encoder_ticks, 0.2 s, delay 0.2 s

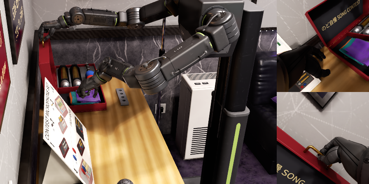R joints 48 42 -34 70 41 -34 13, 727 -364 284, 49 2 -87, 87 3 49, 0, tips 13 34 103, 19 42 106, 6 41 103, -9 35 47, -18 35 43. L joints 64 19 -94 89 28 -52 83, 535 -56 130, -2 -24 -97, -98 20 -3, 35, tips 12 -16 104, 20 -63 105, 5 -63 105, -8 -34 55, -18 -33 50. Torso joints 846. Base. Camera 621 1373 911, -19 -86 -47, -98 19 3
2589,2528,1662,2843,2513,1664,2199,0,13,34,103,19,42,106,6,41,103,-9,35,47,-18,35,43,2773,2264,978,3065,2370,1451,2997,35,12,-16,104,20,-63,105,5,-63,105,-8,-34,55,-18,-33,50,846,0,0,2048

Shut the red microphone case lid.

2483,2610,1702,3011,2447,1653,2318,0,15,60,90,16,27,99,5,35,100,-9,36,47,-18,34,44,2773,2265,978,3067,2370,1449,2997,36,12,-15,104,20,-64,105,5,-64,105,-8,-34,55,-17,-33,50,845,0,0,2048
